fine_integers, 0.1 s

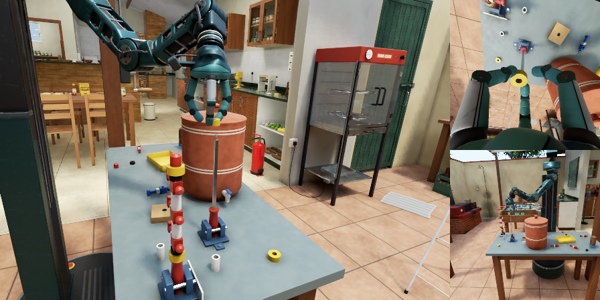R 375 -479 341, -1 0 -100, 28 96 0, 31, tips 0 -25 152, 19 11 151, -22 13 152. Base. Camera 154 -1065 456, 40 87 -30, 91 -40 4
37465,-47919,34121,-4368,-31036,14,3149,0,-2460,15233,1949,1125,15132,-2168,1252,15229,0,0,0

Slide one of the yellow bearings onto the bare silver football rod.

36868,-47927,34354,-4384,-31090,5,1291,0,-1903,15039,1501,855,14944,-1393,866,14934,2375,4,45
